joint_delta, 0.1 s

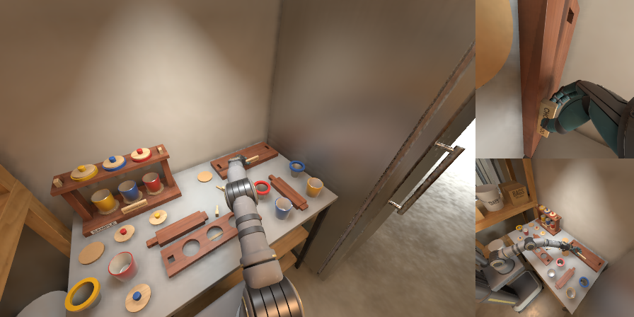R joints 18 73 -14 49 -85 14 39, 664 -371 49, 3 -83 -56, 100 4 -1, 28, tips 12 19 104, 20 60 105, 5 60 106. Torso joints 586. Base. Camera 13 111 711, 66 -42 -62, -54 -84 0

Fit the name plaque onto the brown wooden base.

R491442512550517510469517t500489500i500511500m500511499 B500500500
